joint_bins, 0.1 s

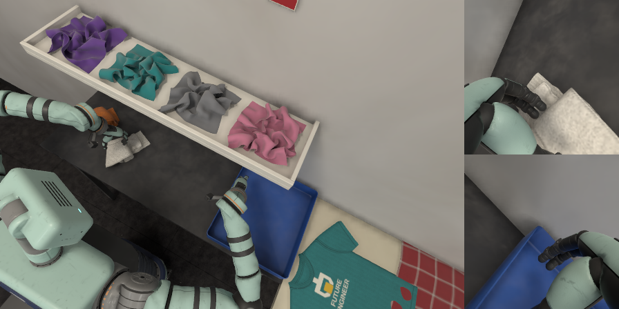R joints 45 80 -2 119 95 -98 72, 556 -338 907, 9 0 -100, 100 0 9, 68, tips 12 -1 105, 18 79 105, 3 79 105. L joints 124 78 -94 121 117 -77 63, 494 165 884, -27 14 -95, -84 45 31, 56, tips 12 -5 104, 18 -73 105, 4 -74 105. Torso joints 102. Base. Camera 238 -366 1776, 45 11 -89, 45 -88 12

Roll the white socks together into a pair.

127 128 129 128 128 128 128 214 128 128 128 128 128 128 128 128 128 128 129 128 128 128 128 127 177 128 128 128 128 128 128 128 128 128 128 128 126 128
